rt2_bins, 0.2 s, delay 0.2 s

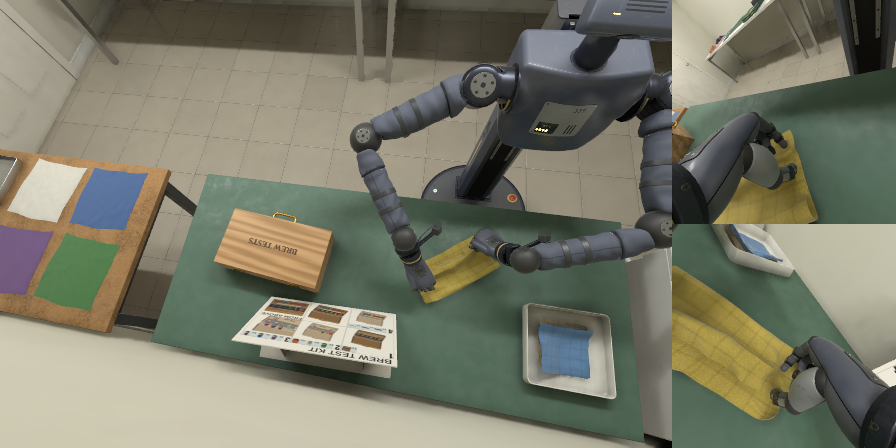R 532 -286 816, -1 6 -100, 80 59 3, 18, tips 15 24 124, 15 70 125, 6 43 74, -10 40 66, -22 39 60. L 392 -103 815, 0 -1 -100, 77 64 0, 15, tips 15 -26 124, 15 -68 125, 6 -43 73, -10 -41 65, -22 -39 59. Base. Camera 782 -423 1960, -33 -15 -93, -16 98 -10

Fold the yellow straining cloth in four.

0 128 128 128 128 128 128 205 128 128 128 128 128 128 128 128 128 128 128 128 128 128 128 128 128 128 128 128 128 239 127 130 128 128 127 129 128 128 126 128 128 126 128 127 127 128 128 128
